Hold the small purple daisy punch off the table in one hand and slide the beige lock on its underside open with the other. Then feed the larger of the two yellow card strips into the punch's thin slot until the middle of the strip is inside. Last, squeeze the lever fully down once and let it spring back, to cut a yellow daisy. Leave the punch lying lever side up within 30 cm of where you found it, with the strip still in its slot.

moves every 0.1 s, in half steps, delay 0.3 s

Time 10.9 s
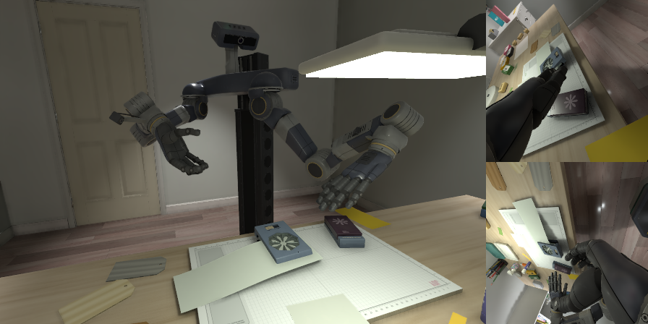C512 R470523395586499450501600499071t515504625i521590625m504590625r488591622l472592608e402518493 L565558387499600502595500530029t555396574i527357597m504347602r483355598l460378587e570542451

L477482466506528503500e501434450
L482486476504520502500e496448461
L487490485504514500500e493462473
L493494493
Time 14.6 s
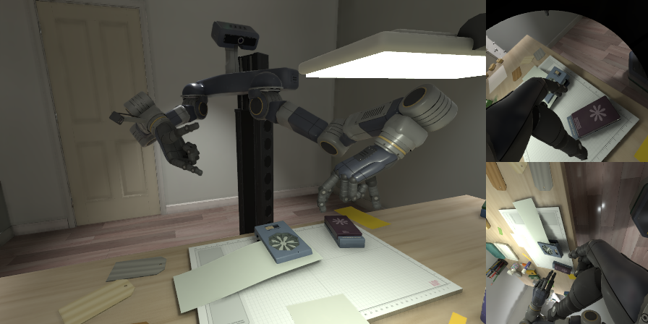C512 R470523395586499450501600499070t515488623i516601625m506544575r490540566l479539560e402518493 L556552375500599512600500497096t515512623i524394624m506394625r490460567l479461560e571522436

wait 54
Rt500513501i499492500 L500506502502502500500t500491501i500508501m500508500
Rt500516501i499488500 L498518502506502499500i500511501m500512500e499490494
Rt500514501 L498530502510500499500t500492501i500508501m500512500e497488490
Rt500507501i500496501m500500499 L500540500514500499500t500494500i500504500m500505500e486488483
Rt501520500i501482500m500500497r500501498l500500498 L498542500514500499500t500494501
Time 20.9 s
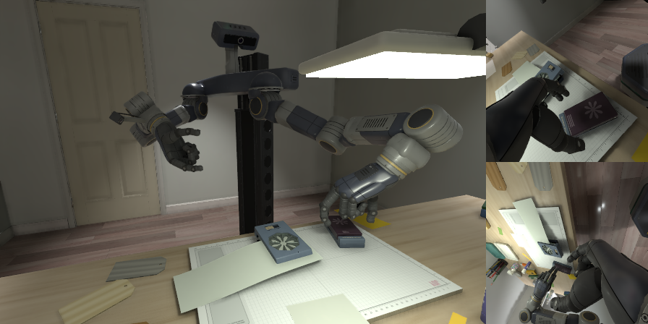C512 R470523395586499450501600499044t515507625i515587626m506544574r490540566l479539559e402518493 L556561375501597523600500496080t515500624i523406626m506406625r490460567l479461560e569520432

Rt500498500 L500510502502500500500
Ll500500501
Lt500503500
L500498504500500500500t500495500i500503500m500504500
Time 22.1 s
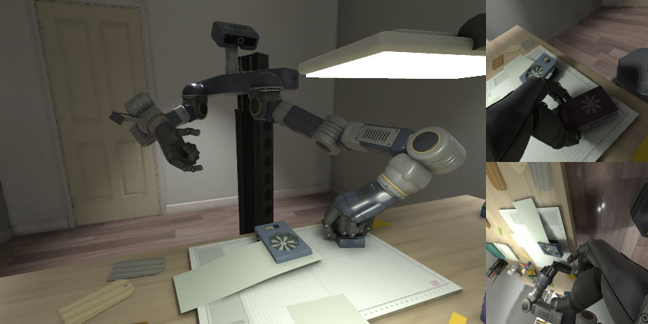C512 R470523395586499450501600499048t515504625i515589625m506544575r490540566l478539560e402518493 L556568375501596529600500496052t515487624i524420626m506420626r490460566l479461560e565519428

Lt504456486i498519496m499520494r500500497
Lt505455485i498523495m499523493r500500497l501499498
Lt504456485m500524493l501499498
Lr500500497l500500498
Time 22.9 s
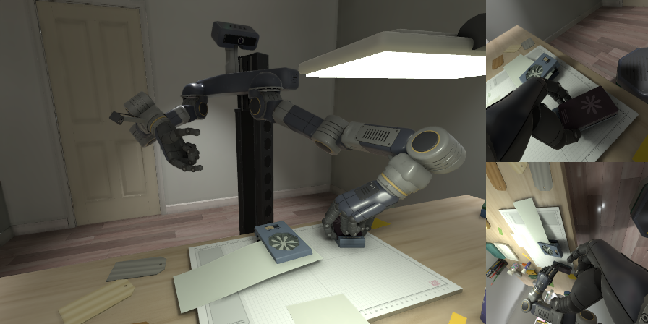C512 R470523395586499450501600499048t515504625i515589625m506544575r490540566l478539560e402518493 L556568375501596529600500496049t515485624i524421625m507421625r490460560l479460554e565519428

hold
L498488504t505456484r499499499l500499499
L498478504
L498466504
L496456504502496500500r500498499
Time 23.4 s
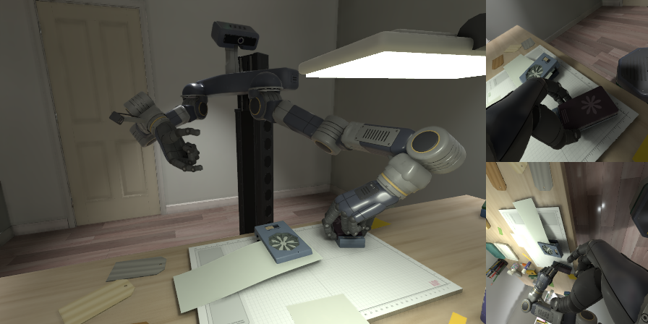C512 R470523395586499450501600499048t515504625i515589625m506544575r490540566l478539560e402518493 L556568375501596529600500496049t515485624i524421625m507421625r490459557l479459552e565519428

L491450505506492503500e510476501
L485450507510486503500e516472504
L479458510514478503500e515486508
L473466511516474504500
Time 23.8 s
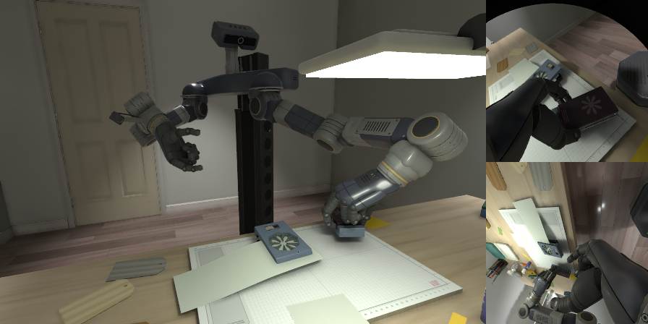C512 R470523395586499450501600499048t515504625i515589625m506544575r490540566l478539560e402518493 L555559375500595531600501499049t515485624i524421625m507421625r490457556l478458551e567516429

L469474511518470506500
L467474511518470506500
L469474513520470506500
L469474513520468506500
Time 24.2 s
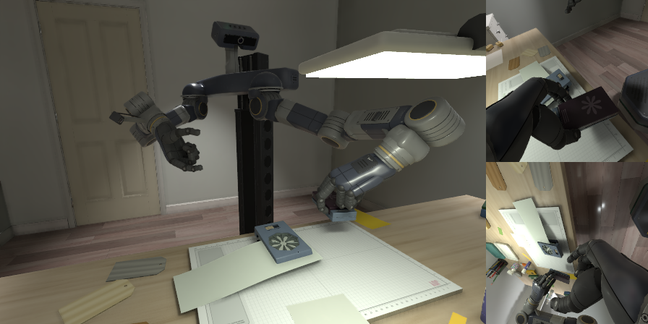C512 R470523395586499450501600499048t515504625i515589625m506544575r490540566l478539560e402518493 L549552377490591541598503518049t515485624i524421625m507421625r490457556l478458551e570516432

L471476513520468506500
L471476513519470508500
L473478513519472510500e508520521
L473480511519474512500
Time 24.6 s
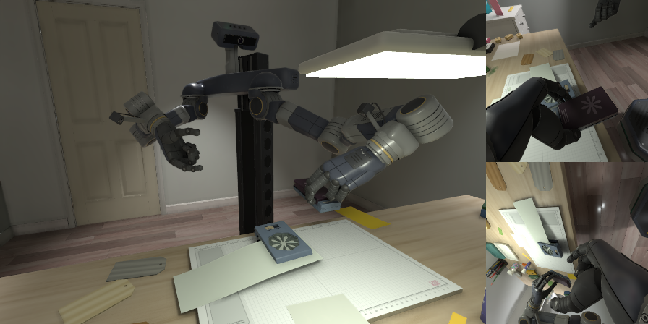C512 R470523395586499450501600499048t515504625i515589625m506544575r490540566l478539560e402518493 L542547379477585548592503539049t515485624i524421625m507421625r490457556l478458551e572521435

L477482512518476518500
L481486510516478522500
L483488508516480526500
L483488508515480528500
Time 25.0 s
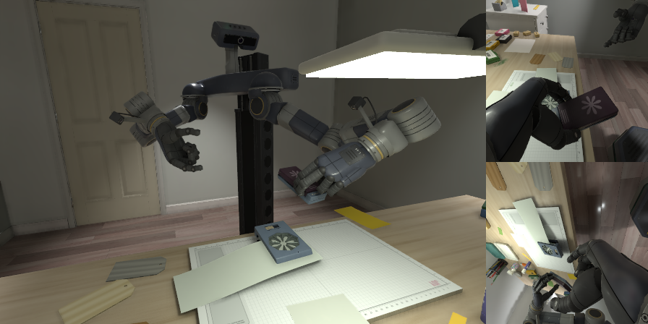C512 R470523395586499450501600499048t515504625i515589625m506544575r490540566l478539560e402518493 L536542381460575553582503557049t515485624i524421625m507421625r490457556l478458551e573526440

L483488510516480526500
L483488512518480526500
L481488512517480528500
L483490510515480528500
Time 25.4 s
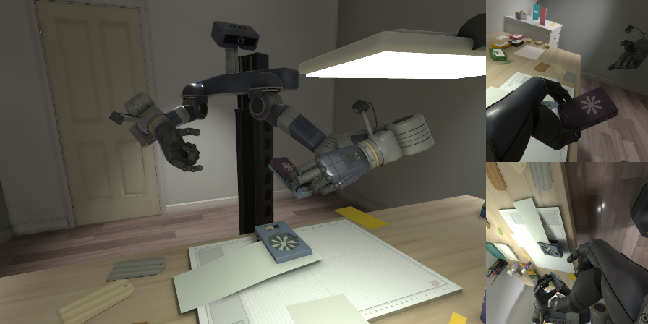C512 R470523395586499450501600499048t515504625i515589625m506544575r490540566l478539560e402518493 L530539383436556553569511572049t515485624i524421625m507421625r490457556l478458551e571536447

L483490510516482526500e487538535
L483490510516482526500e484538537
L481490512516480526500e476542538
L481490512516480526500e466544539
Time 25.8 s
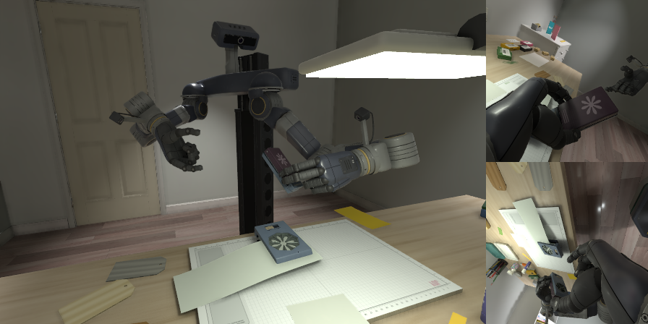C512 R470523395586499450501600499048t515504625i515589625m506544575r490540566l478539560e402518493 L526537385419534548555513583049t515485624i524421625m507421625r490457556l478458551e568545454

L481488512515480528500e452548535
L479490512515480528500e437550532
R502498502 L479490512516482526500e429548529
R508498503 L479490514516482526500e427542531
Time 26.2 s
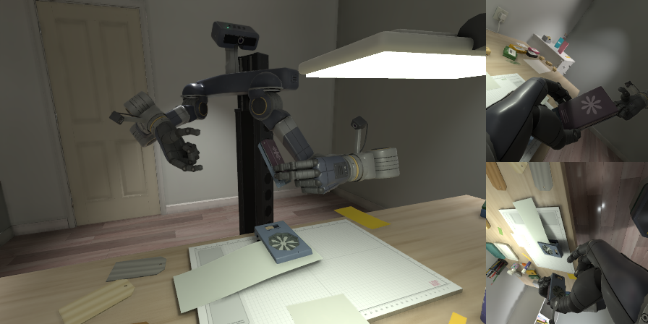C512 R470523395586499450501600499048t515504625i515589625m506544575r490540566l478539560e402518493 L522534386409515539541513590049t515485624i524421625m507421625r490457556l478458551e563553461

R520498502 L479490514515482528500e430538535
R534498501 L481490512515482528500e432530538
R550498499 L483490512514482523500e440522536
R563496496 L483492510510486519500
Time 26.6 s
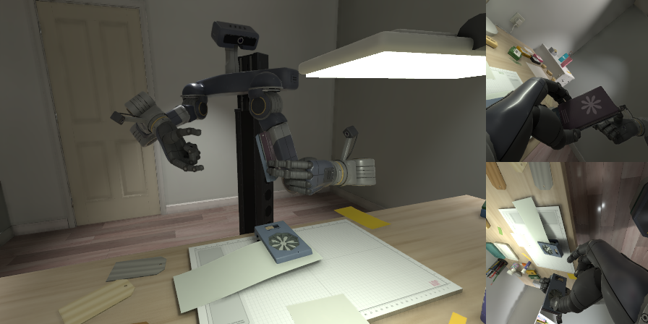C512 R472523395586499450501600499048t515504625i515589625m506544575r490540566l478539560e403518492 L516531388403488523523507597049t515485624i524421625m507421625r490457556l478458551e544565470

R563498496 L487494509507490513500
R557498498 L493494505505494509500
R540498500 L498496504504496504500
R526498501
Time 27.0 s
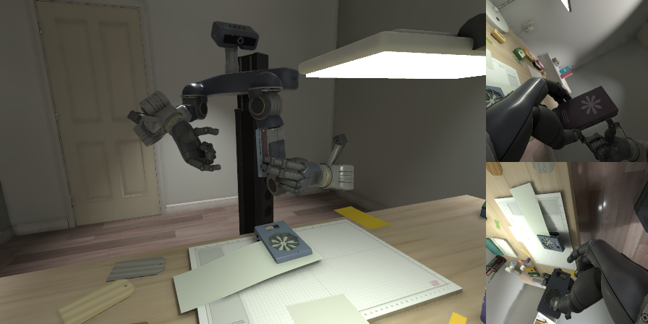C512 R485523394587499450501600499048t515504625i515589625m506544575r490540566l478539560e409516488 L513529389404473511511501599049t515485624i524421625m507421625r490457556l478458551e534569477

hold
R502498502
hold
R500498504
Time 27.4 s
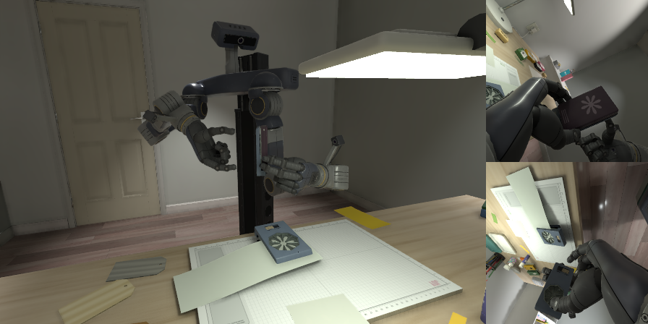C512 R492523393587499450501600499048t515504625i515589625m506544575r490540566l478539560e413516486 L513529389405471509509499600049t515485624i524421625m507421625r490457556l478458551e532569479

R502498504
R512498503
R528500503500502500500
R542500502
R548500503
R542500500500500502500
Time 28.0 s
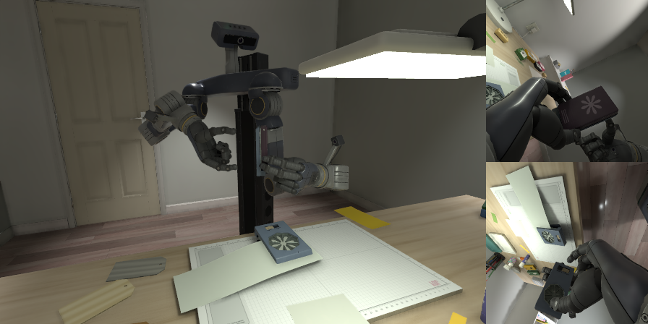C512 R493523393586499450501600499048t515504625i515589625m506544575r490540566l478539560e413516486 L512529389405471509509500600049t515485624i524421625m507421625r490457556l478458551e532569479

R532498501
R528498501e517488492
R524498500
R524498500
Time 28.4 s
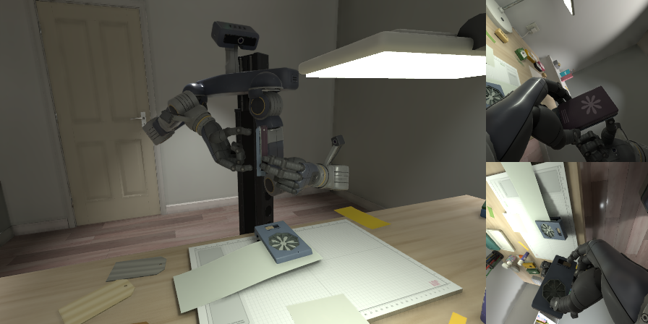C512 R502523393586500449500600500048t515504625i515589625m506544575r490540566l478539560e419515484 L513529389405471509509500600049t515485624i524421625m507421625r490457556l478458551e532569479

R522496498500500498500
R519496494
R515496489t499502500
R514498485i499501500
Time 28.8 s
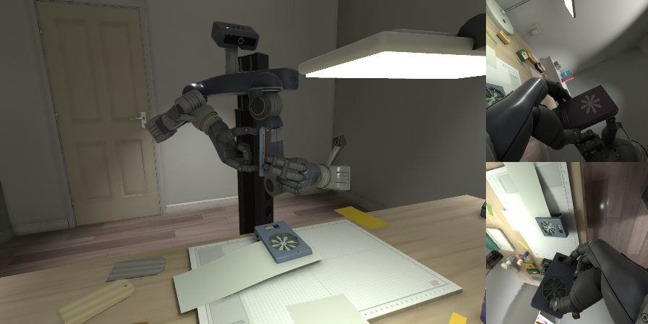C512 R506523392586500448499600500048t515503624i516589625m506544575r490540566l478539560e422513482 L514529389405470508508499600048t516484624i524421625m507421625r490457556l478458551e533569478

R514498483i499501500
R514496485t500502500
R509496487498500500500
R507496493499500506500t503502500 L481494512
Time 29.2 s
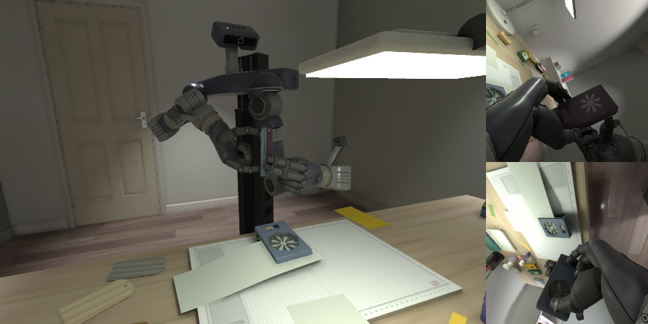C512 R506523389585501448499600500048t515503624i515589625m506544575r490540566l478539560e425512481 L515529389405470507508499600048t516484624i524420625m507421625r490457556l478458551e533569478

R504494500499500512500t501502500i503500501
R502494504498500516500
R495494506500500518500i504499501
R485498511500500516500 Lt508458485m498526492
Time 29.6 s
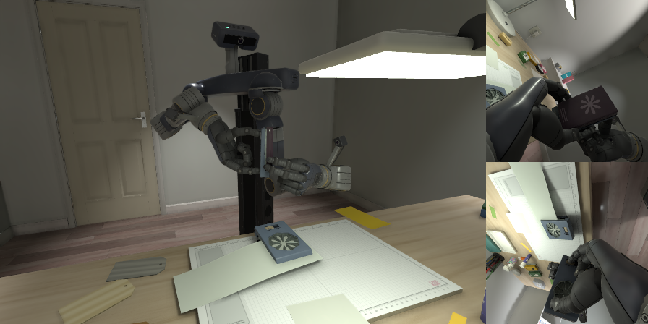C512 R505523386586505449495600501048t515504624i513590625m506544575r490540566l478539560e428508480 L514529388405470506507499600048t513482624i524419625m507419625r490457556l478458551e533569478

R472498515499500512500t500503500
R454500522
R441500528t499501500e440512518
R447500525t499499500i499500499e448508517
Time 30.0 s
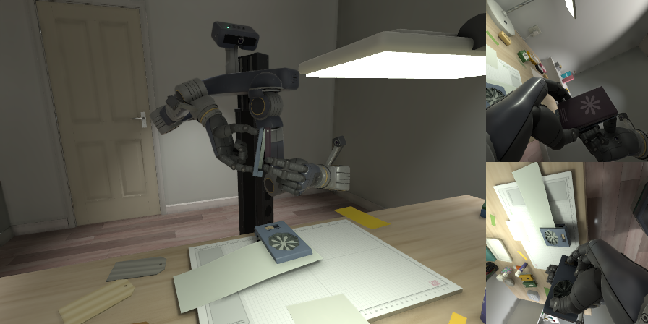C512 R502523388584516449483599502047t516504624i515589626m506544575r490540566l478539560e425505480 L513529389405471508508500600048t513483624i524420625m506419625r490457556l478458551e532570479

R464498519
R483498512
Rt500499500i499501500
hold
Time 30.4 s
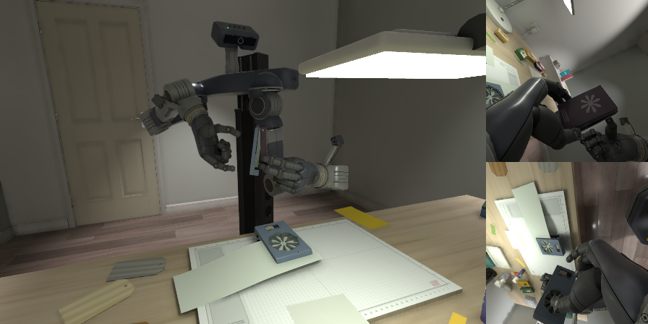C512 R492523392584517448482598502046t515506624i517589626m506544575r490540566l478539560e416507483 L512529389405471509509500600048t516484624i524420625m506420625r490457556l478458551e532570479

hold
Rt500505500i500494500 L504498500500500496500
Rt500513500i500487500 L508498499501498490500
Ri500487500 L517498496502496484500
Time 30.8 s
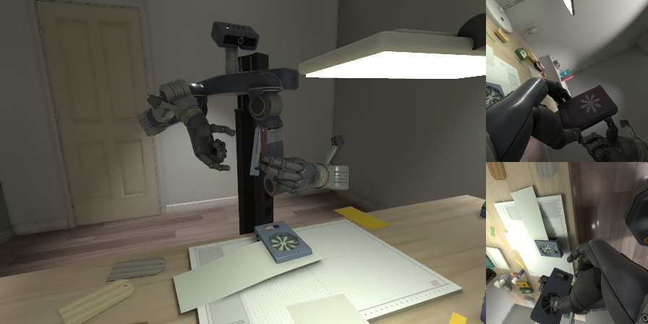C512 R490523393584517449482598502047t515505624i515590625m506544575r490540566l478539560e414507484 L512529389405471509509500600048t516484624i524420625m506420625r490457556l478458551e532570479

Rt500511500i500488500 L525498492502494476500
R502500504t500509500i500488500 L529498489503492468500e525490472
R507504509t500508500i500495500 L531500487502492464500
R520516518500500498500t500507500i500495500 L532500485504492464500
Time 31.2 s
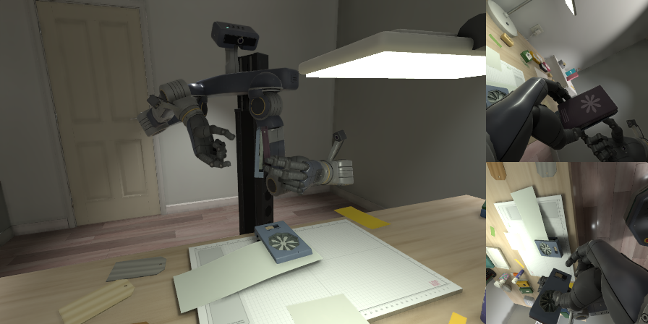C512 R490523393584517449482598502030t515516624i515578625m506544574r490540566l478539560e414507484 L515530388402480506507497600048t516484624i524420625m506420625r490457556l478458551e535569477

R535526528t500502500i500497500 L536500485504492462500m500523493
R552538539500500496500i500499500 L533498487504492462500e531482467
R568550549501500494500t500499500i500498500m500500499r500500499 L533498487504492464500e525482466
R573556553501500494500t500502500m501500500r500499500 L531500487504492464500
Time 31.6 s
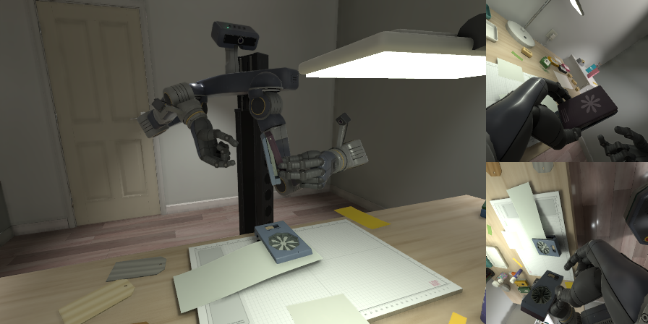C512 R494526396584516449482598502016t515525624i515569625m506544574r490540566l478539560e414510484 L523532384401511500499493600048t516484624i524420625m506420625r490457556l478458551e544566470

R575556556501500494500t500501500m500500499r500500499e516536506 L532500485504492462500
R577558558501500494500i500498500l501500499e520534504 L530500485504492462500
R579558556501500494500t500501500i499500500m499500500r500500501l501500500e528534503 L529500487504492462500
R577556550501500494500m500500501r500500501e538540504 L529500487504492464500
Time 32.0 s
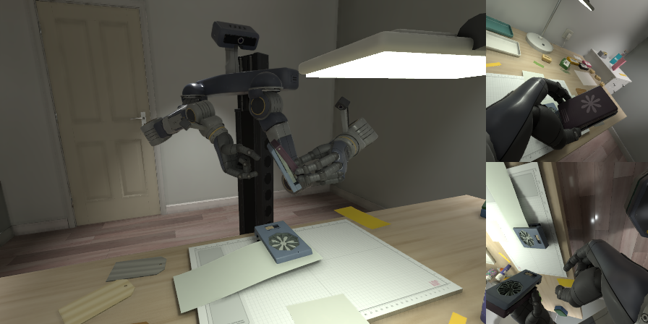C512 R508537406585513449486599503016t515525624i515568625m507544574r490540566l478539560e415516485 L530533380407535495492492599048t516484624i524420625m506420625r490457556l478458551e548563465

R576554544501500494500e555568517 L532498485504492464500
R575552536501500494500e570582527 L530500485504492462500
R571552529500500496500e573570529 L530500485504492462500
R572550525500500496500e570550525 L530500485502492464500
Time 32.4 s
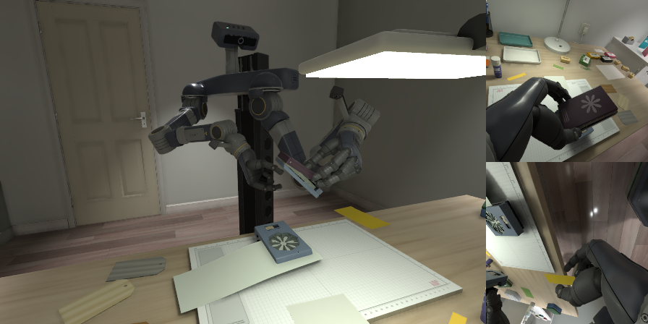C512 R527551418585509449492600503015t515526624i515568626m506543574r490540566l479539559e425529488 L538535376423563491482492598048t516484624i524420625m506420625r490457556l478458551e557556459

R572550521500500496500e568534521 L528502485502492464500
R572550519500500496500e566524519 L528502485504490462500
R570548519500500496500e563516516 L527502487504490464500
R563542518500500496500e555508513 L523500488503492468500
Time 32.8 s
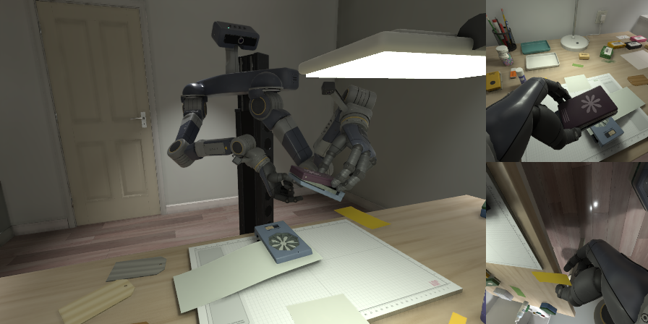C512 R542561423586507449494600504015t515526624i515568626m506543574r490540566l479539560e437540492 L545536372442581489475495597048t517484624i524420625m506420625r490457556l478458551e561552456

R553534515498502496500e551506513 L519500490503494472500
R537524512e541506514 L515500493502496480500
R523516510e529504511 L508500497501498488500
R512506505 L504498498t503457485
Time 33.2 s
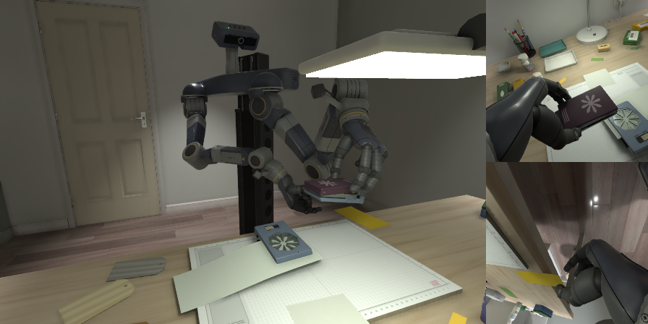C512 R558572426586504449498600504015t515526624i515568626m506543574r490540566l479539560e453544497 L552538368468594489468500595048t517484624i524420625m506420625r490457556l478458551e566547452

hold
L500496504498500500500
hold
hold
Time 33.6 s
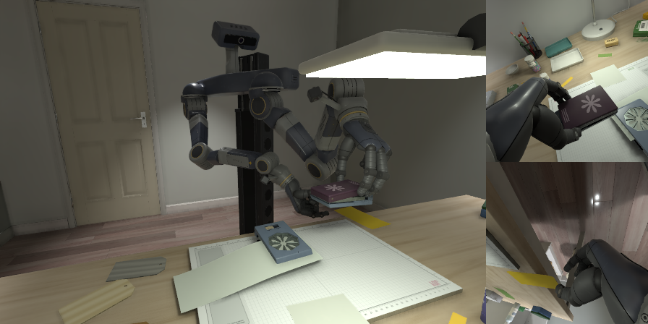C512 R561575427586504448498600504015t515526624i515568626m506543574r490540566l479539560e457545498 L554538367474596490467501594049t517484624i524420625m506420625r490457556l478458551e566546452

R508498499 L500496502
R519498494500502500500e528492501
R529500489500504500500e546486503
R538504486500504500500e554476499
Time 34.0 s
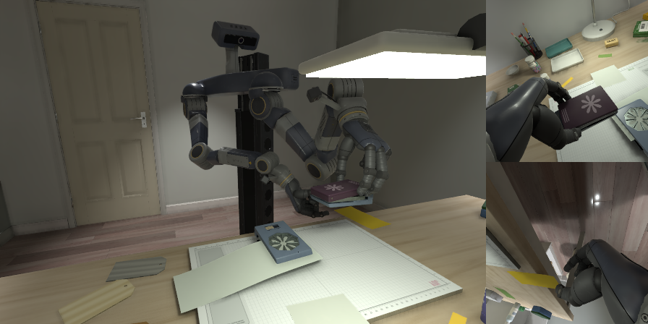C512 R561575427586504448498600504015t515526624i515568626m506543574r490540566l479539560e457544498 L554538368474596489467502594049t516484624i524420625m506420625r490457556l478458551e566546452

R536500485500504500500 L500496504500500500500
R527500487t500504500i501495500
R519498492t500505500i501494500
R510500497i501494500
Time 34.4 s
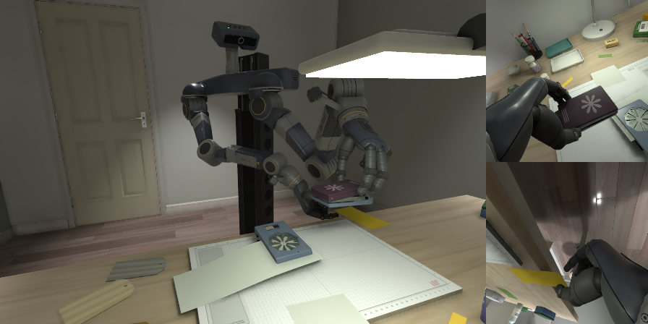C512 R569575424584503446498600504015t515526624i515568626m506543574r490540566l479539560e465541498 L554538368474596489467502594049t516484624i524420625m506420625r490457556l478458551e566546452

R504498498t500504500i501494500
R500498502t499504500i500494500
Rt499504500i500494500
Rt500504500i501494500
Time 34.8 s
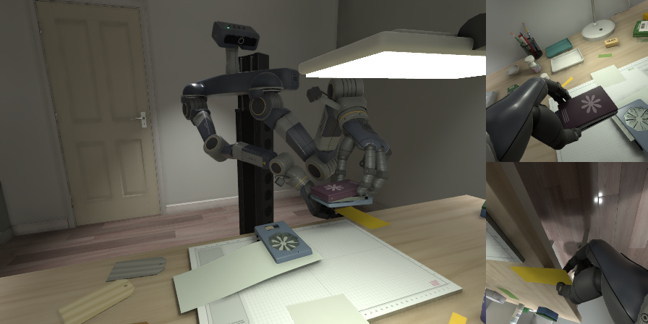C512 R572576421584504446498600504006t515531624i516561626m506544574r490540566l479539560e472536498 L554538368474596489467502594049t516484624i524420625m506420625r490457556l478458551e566546452

Rt500504500i501494500
Rt500505500i500495499
Rt500505500i500494499
Rt500505500i501495498
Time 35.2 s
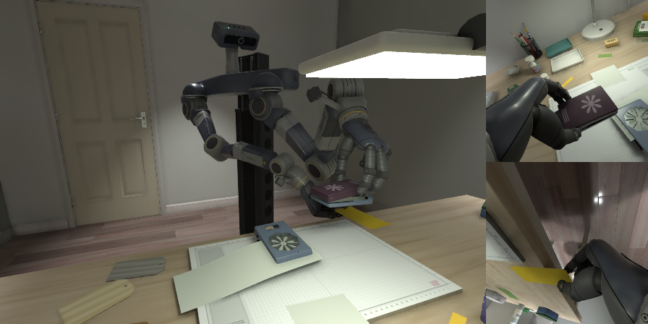C512 R572576421584504446498600504000t515536624i517554626m506544574r490540566l479539560e472536498 L554538368474596489467502594049t516484624i524420625m506420625r490457556l478458551e566546452

Rt500506500i501495499
Rt500507500
Rt500506499i500499500
Rt501510496i501491497m500500499r500500499l500500499
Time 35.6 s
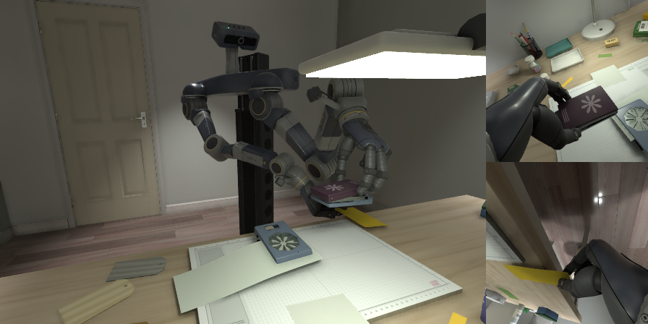C512 R572576421584504446498600504000t515538625i517552626m506544574r490540566l479539560e472536498 L554538368474596489467502594049t516484624i524420625m506420625r490457556l478458551e566546452

R498494502t502516494i503485494m500500497r500500497l500500497
R496488502t502519493i503482493 Lt502457485
R494478501t502519493m500500497r500500497
R492472501m500500497r500500497l501501498
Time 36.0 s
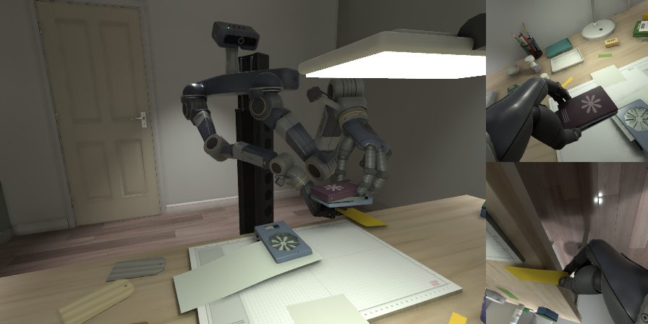C512 R572575421584504446498600504000t515540625i517552626m506544573r490540565l479539559e472536498 L554538368474596489467502594049t516484624i524420625m506420625r490457556l478458551e566546452

R492470501m500500497l501501498
R492472501m500500497r500500497l501501498
R494478501m500500497r500500497l500500498
R496484502m500500497l500500498
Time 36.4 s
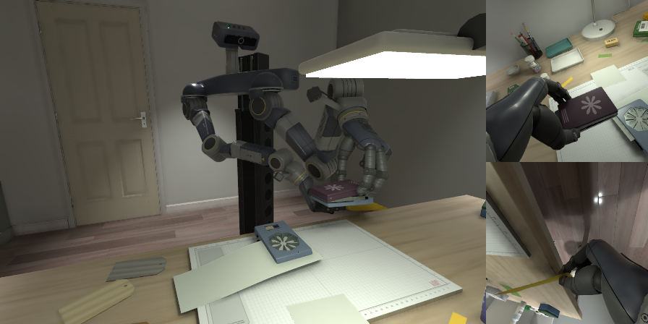C512 R571571421584504446498600504000t515542625i521551626m506544570r490540562l479540556e470536497 L554538368474596489467502594049t514484624i524420625m506420625r490457556l478458551e566546452

Rm500500497r500501497l500500498
Rm500500497l500501498 Lt506457485
hold
Rm500501498r499501499l500501499
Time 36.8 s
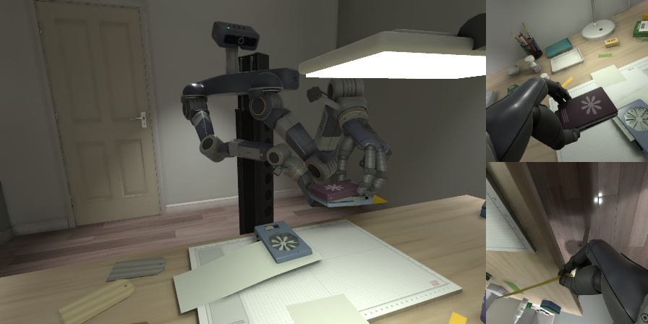C512 R570567420584504446498600504000t514542625i521551626m506544566r491540558l479540553e468536496 L554538368474596489467502594049t514484624i524420625m506420625r490457556l478458551e566546452

Rl500501499
Rr499501499
Rr500501499
R494496503502502498500r500502499
